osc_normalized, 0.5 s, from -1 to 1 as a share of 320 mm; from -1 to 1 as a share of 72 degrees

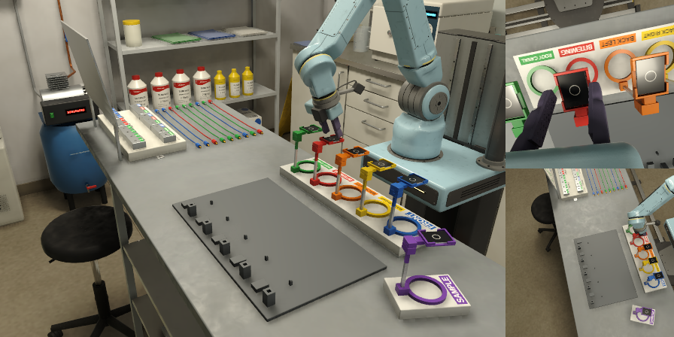R 407 25 180, -37 8 -93, -2 99 10, 41. Base. Camera 1141 864 612, -45 -78 -44, -87 50 -1

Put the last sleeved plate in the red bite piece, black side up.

[-0.001, 0.000, 0.227, 0.000, 0.000, 0.000, -1.00, 0.000, 0.000, 0.000]
